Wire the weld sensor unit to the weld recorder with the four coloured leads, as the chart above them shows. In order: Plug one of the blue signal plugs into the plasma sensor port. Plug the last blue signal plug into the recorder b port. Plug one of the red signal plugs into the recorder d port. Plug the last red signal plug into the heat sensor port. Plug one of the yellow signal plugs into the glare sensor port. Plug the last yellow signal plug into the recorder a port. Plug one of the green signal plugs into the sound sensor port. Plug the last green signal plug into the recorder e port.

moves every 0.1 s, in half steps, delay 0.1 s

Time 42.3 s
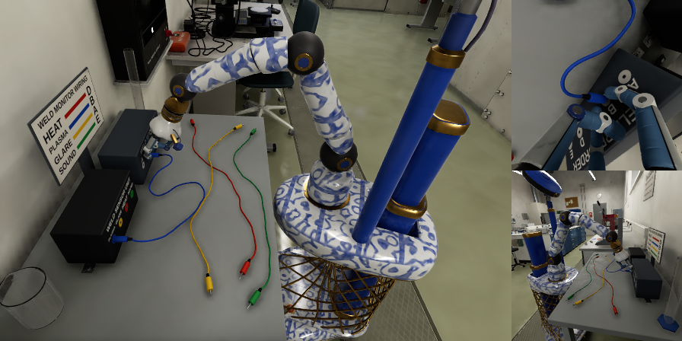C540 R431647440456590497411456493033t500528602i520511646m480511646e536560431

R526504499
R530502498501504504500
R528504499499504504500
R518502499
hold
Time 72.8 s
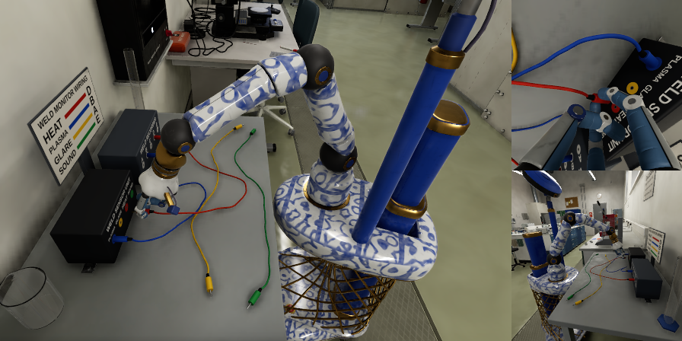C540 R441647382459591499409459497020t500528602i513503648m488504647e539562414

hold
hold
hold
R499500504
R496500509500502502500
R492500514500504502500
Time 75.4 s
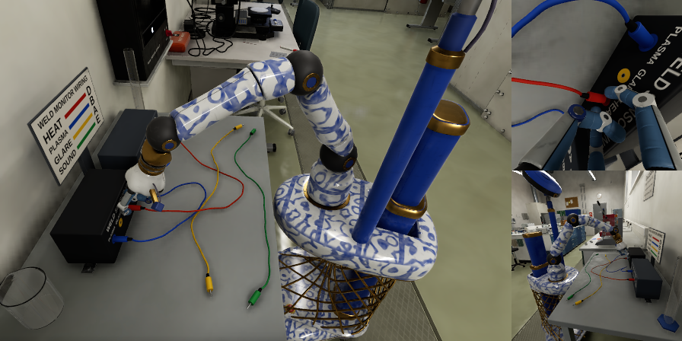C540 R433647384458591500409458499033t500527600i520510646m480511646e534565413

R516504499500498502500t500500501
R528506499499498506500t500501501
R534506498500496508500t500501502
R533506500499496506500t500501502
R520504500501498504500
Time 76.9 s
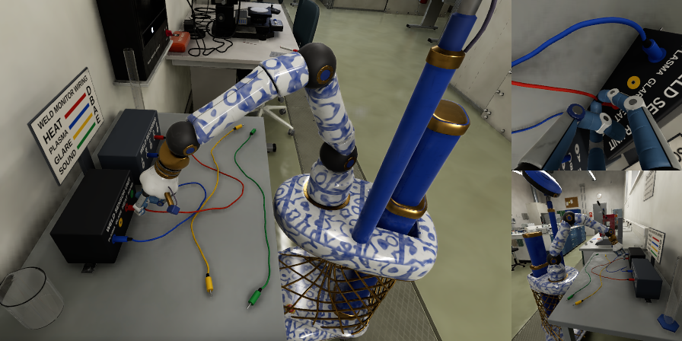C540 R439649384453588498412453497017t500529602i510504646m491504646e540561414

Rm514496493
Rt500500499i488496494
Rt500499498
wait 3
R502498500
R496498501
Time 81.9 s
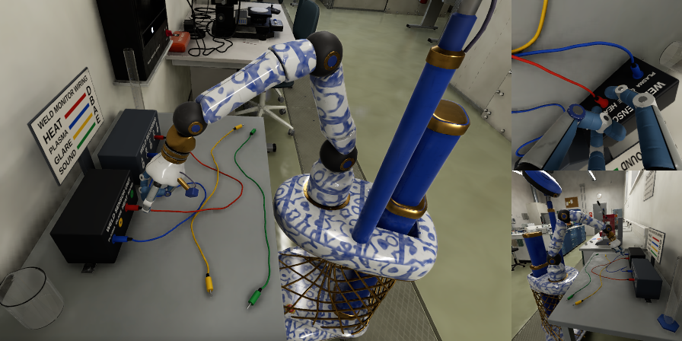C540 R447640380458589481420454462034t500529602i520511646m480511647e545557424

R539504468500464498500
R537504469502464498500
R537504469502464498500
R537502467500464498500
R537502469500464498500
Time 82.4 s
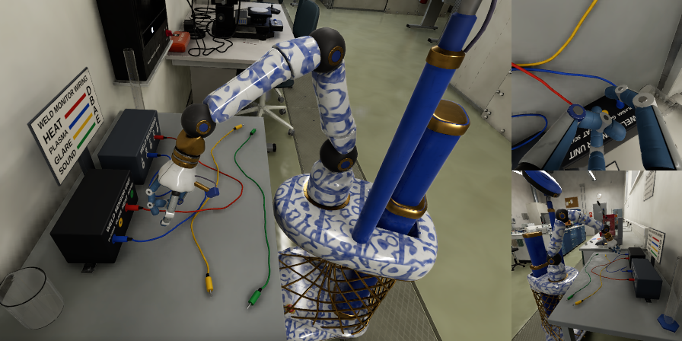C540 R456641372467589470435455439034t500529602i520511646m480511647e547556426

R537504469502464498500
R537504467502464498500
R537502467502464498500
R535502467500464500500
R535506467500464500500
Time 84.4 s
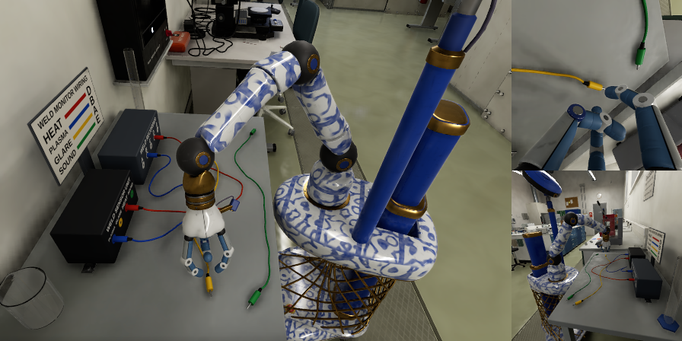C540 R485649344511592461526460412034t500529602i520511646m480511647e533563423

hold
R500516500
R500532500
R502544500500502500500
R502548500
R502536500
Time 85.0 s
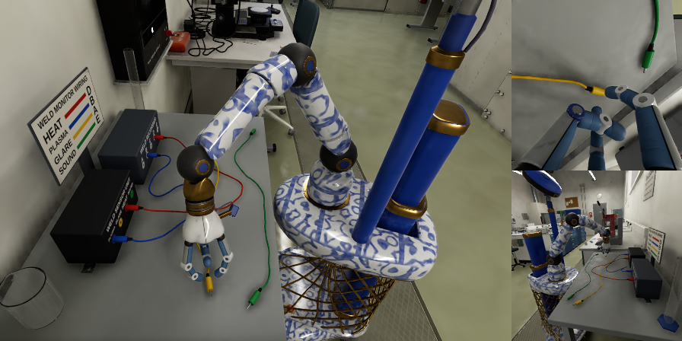C540 R484656344511592461525460412034t500529602i520511646m480511647e530565422

R502518500
hold
R502502502
hold
R502500500
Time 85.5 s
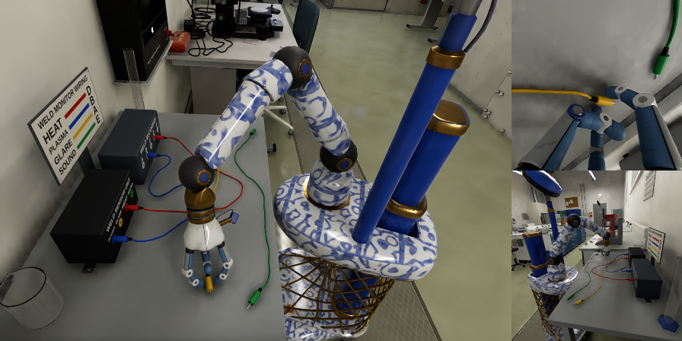C540 R484660344511592461525460412034t500529602i520511646m480511647e529566422

Ri492496500m507496500
Ri492496501
Ri492496500m508496500
Ri490495498m510495498
Ri489494496m510494497
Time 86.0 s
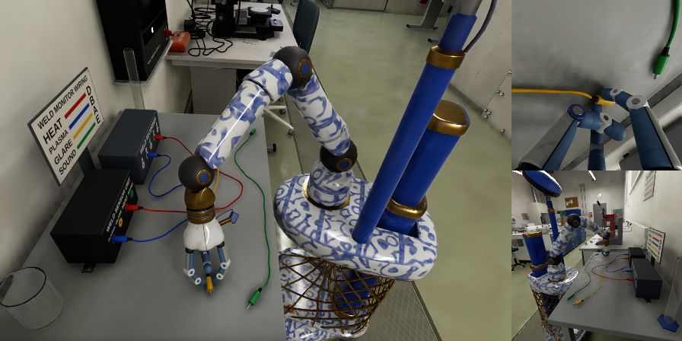C540 R484660344510592461525460412023t500529602i513507647m487507647e529566422

Ri489494496m511494497
Ri488495496m512495496
Ri488497496
hold
hold
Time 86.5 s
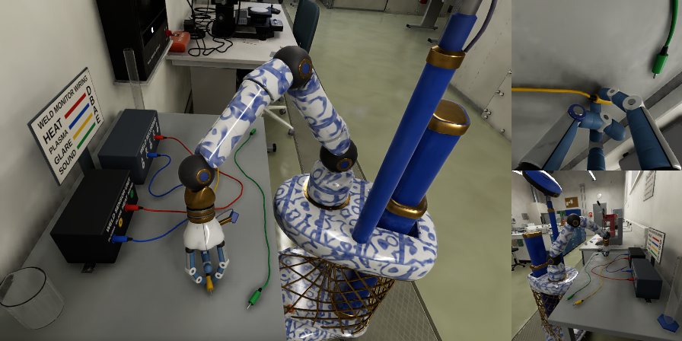C540 R484659344510591461525460412021t500529602i512505648m488505648e529566422

R504494499502508500500
R504482501502516500500
R506474501500518500500
R506474499500516500500
R502484500500510500500
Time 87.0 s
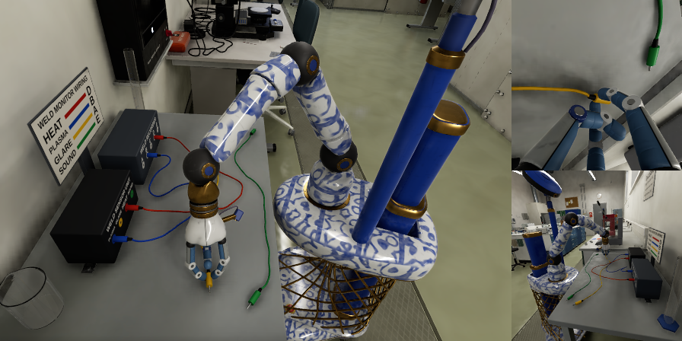C540 R484655344506592460515460410020t500529602i512504648m488504648e533564422

R502496500
hold
hold
R500498502500502500500
R499492504500508500500
R494480513500516500500
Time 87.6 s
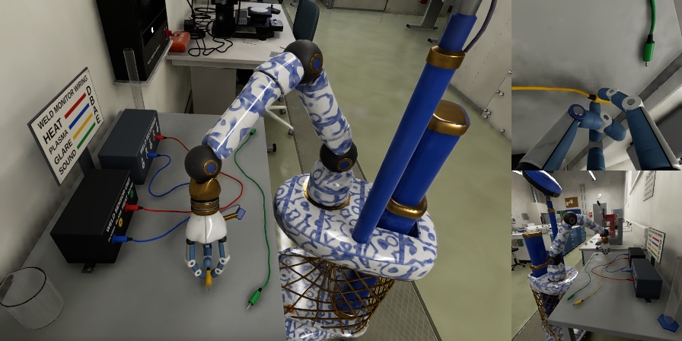C540 R484653345505592460510460409020t500529602i512504648m488504648e535562423

R490468522500526500500
R487462529500532500500
R485460529500534502500
R483462530500536502500
R481466530500536500500
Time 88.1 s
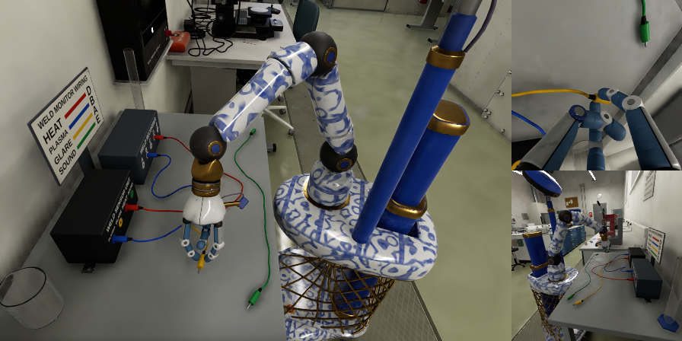C540 R480645351495591460489460409020t500529602i512504648m488504648e543558425

R477480531502536500500
R474492533502536500500
R472498534500536500500
R470500534500536500500
R469500532500536502500
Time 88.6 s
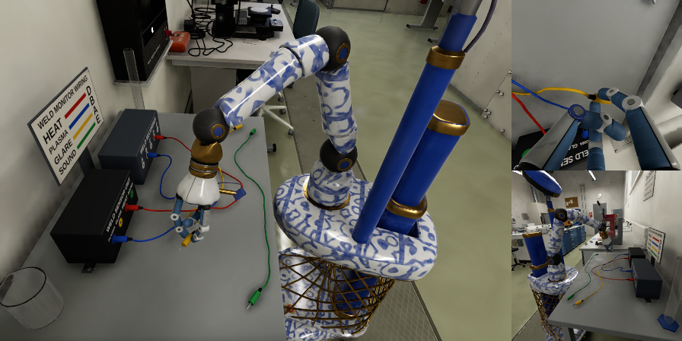C540 R472640361481592465455460420020t500529602i512504648m488504648e550555426

R469500532500536502500
R467500533502536502500
R467502531502536500500
R467502529500536500500
R467502529500536502500
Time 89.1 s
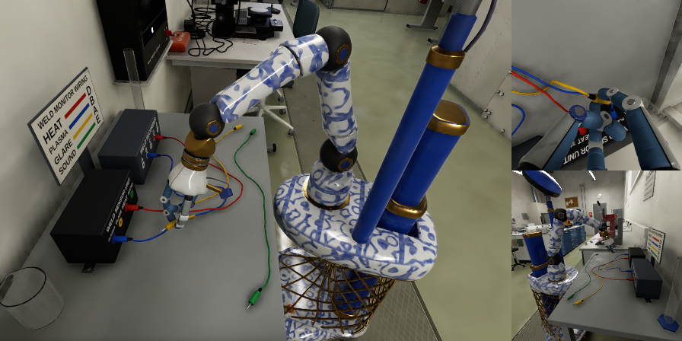C540 R463640369471592473433460438020t500529602i512504648m488503648e549555426

R466502527500536502500
R465502521500536502500
R467510506502536502500
R470518491502536500500
R470522481500536500500
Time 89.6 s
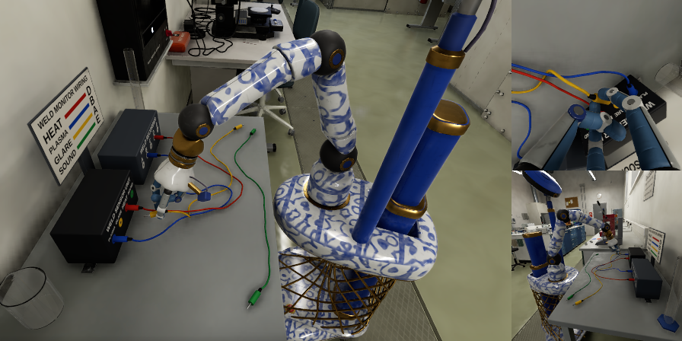C540 R452641376463592485415460465020t500529602i512504648m488503648e545557422

R471524475500534502500
R473524475500532502500
R475522476500530502500
R485514485500520502500
R494506491500510502500
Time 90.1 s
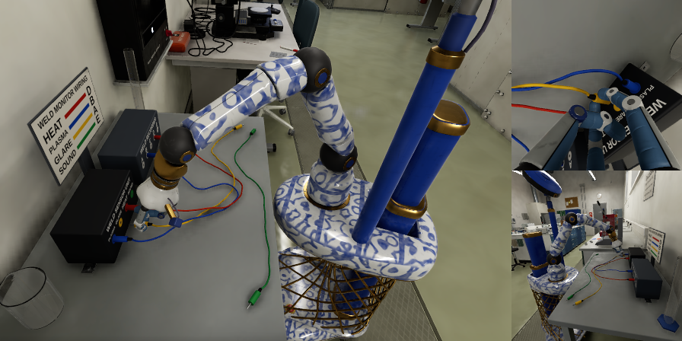C540 R443647370461592497408460493020t500529602i512504648m488503648e537564411

hold
R502502500
hold
hold
hold
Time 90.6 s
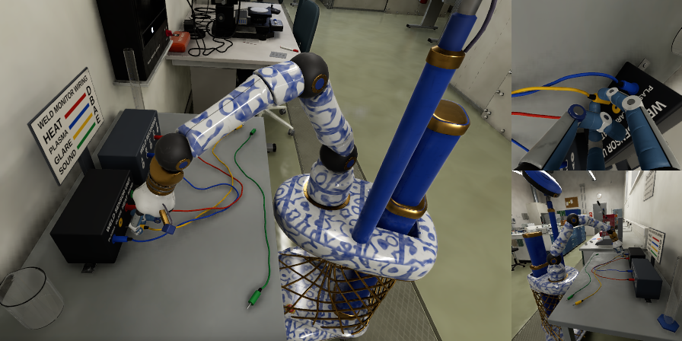C540 R442648369460592499408460497020t500529602i512504648m488503648e536565410

R499500506
R494498511498498500500
R490496514498496500500
R488498512500494500500
R487500507
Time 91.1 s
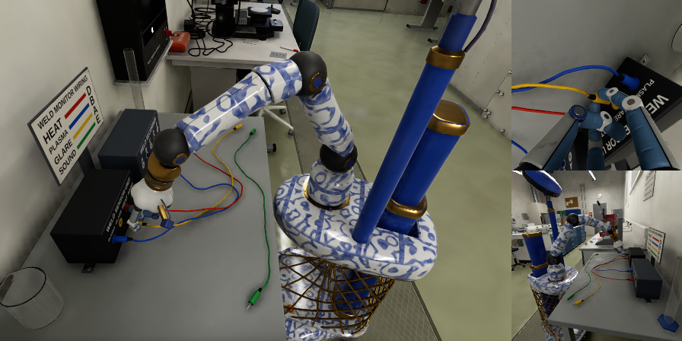C540 R440647372460592498409460495020t500529602i512504648m488503648e535565411

R488500502
R484500501
R482500499
R482502499
R486502499
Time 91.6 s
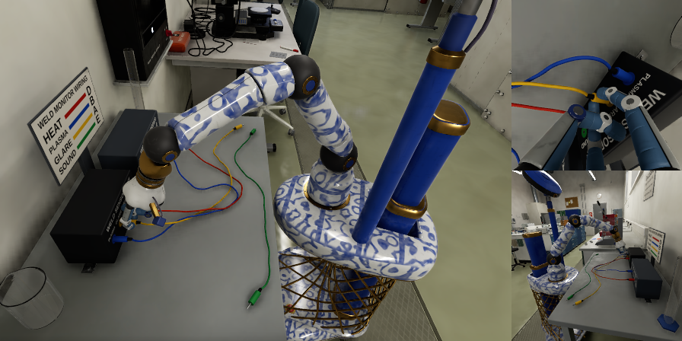C540 R435647372460592497408460494019t500529602i512501648m488501648e532567411

R490500500
hold
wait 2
Rt500499499i507504500m493504500
hold
Ri507504500m493504500
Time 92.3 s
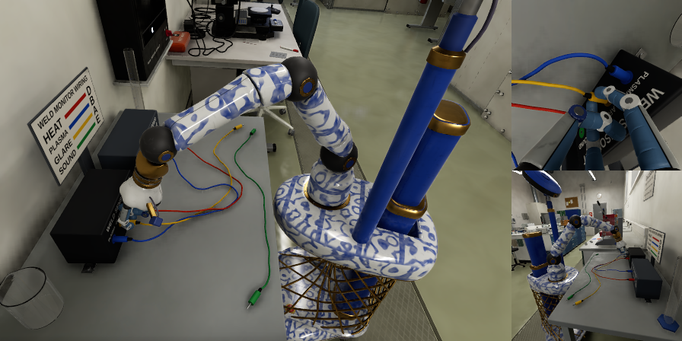C540 R434647372460592497409460494021t500528601i514499646m487499646e530568411

Ri507505499m493505499
Rt500500501i505507500m495508500
Ri502508500m498508500
Ri500506501m500507501
Ri499504501
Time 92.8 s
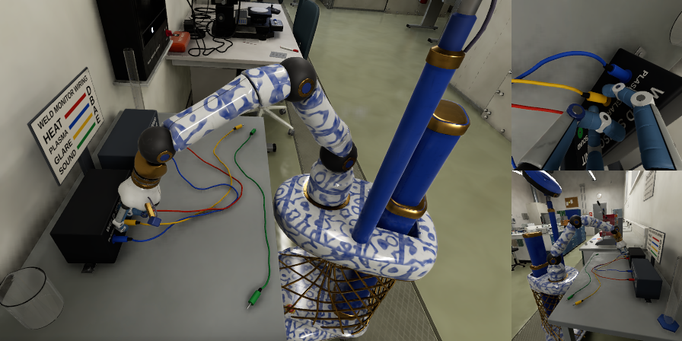C540 R433647372460592497409460494032t500528602i521507646m479507646e530568411

Ri499502500
hold
hold
R516504499499502504500
R528508499500502508500
R533508500500504510500
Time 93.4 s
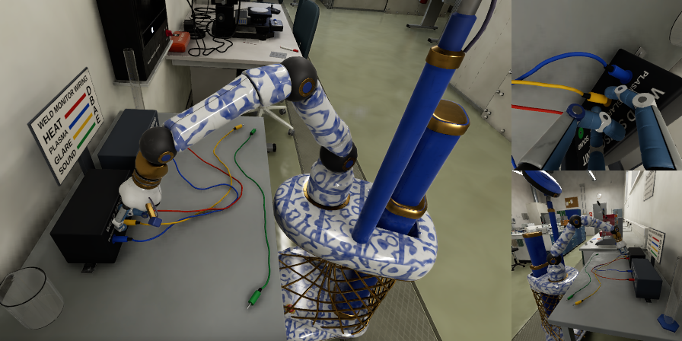C540 R435648372458591497409458495033t500528602i520511646m480511647e533566411

R529508501500504510500
R518506501
hold
hold
hold
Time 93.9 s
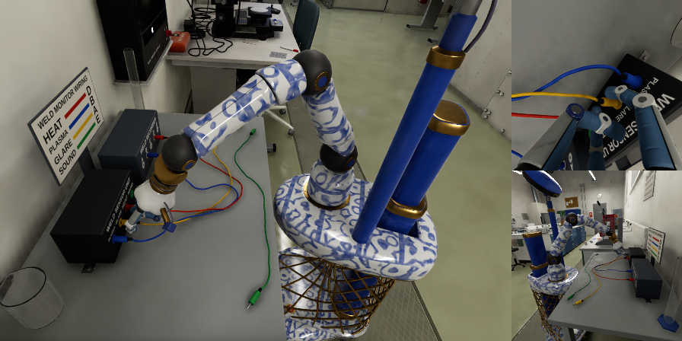C540 R439649372453588498412453497033t500528602i520511646m480511647e537564410

R504500499i493496501m508496501
Ri491496500m509496500
Ri491495499m510495499
Ri489494497m512493496
Ri489494496m512493495
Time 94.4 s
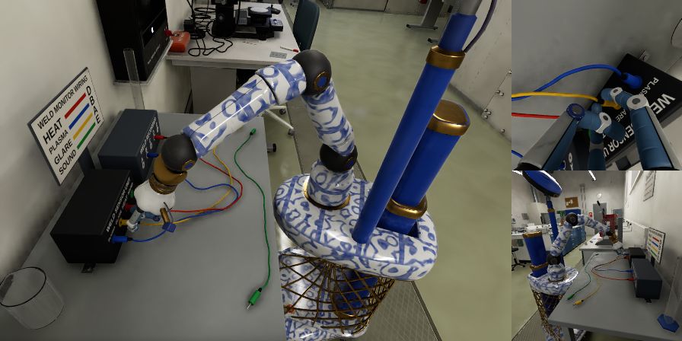C540 R439649372453588498412453497023t500528602i513507647m487507647e537564410

Ri488494495m513493494
Ri486494493m515493491
Ri487495493
Rm514495492
Ri487497494
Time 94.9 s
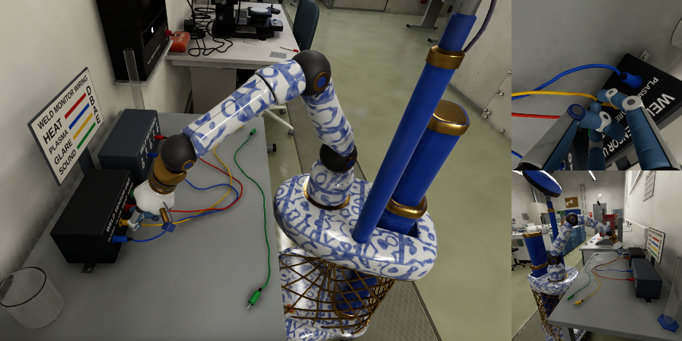C540 R439649372453588498412453497016t500528602i509503646m491503646e537564410

hold
hold
R502498500
R498496498
R489496498
R479496498
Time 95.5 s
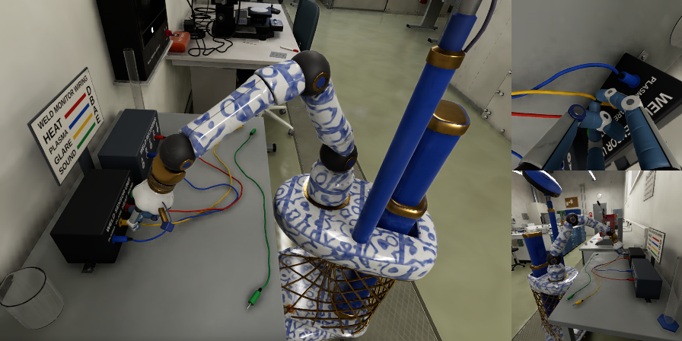C540 R438648372453588498412453497015t500528602i509501646m491501645e537564410

R473498499
R469500500
R469502500i488506497m513505496
R473502499i489510499m512509498
Ri487510498m514509496
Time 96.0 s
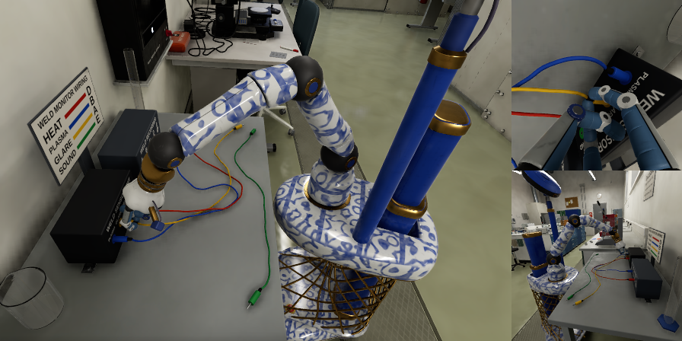C540 R434648372454589498411454497021t500528602i509489642m491489641e533567410

Rt500500498m514510497
Ri488512499
hold
hold
R496504501
R508504500
